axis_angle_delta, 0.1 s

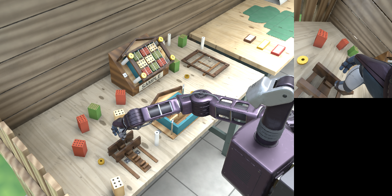R 564 209 88, 0 0 -100, 99 17 0, 30, tips 13 18 104, 20 61 105, 5 61 105, -8 34 56, -18 33 50. Base. Camera -187 591 1076, 60 -43 -67, -58 -81 0

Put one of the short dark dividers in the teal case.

position: 0.0 -0.1 0.0; gripper: 3.0; thumb: 0.0 0.0 0.0; index: 0.0 0.0 0.0; middle: 0.0 0.0 0.0; ring: 0.0 -0.1 0.0; little: 0.0 0.0 0.0
base: 0.0 0.0 0.0
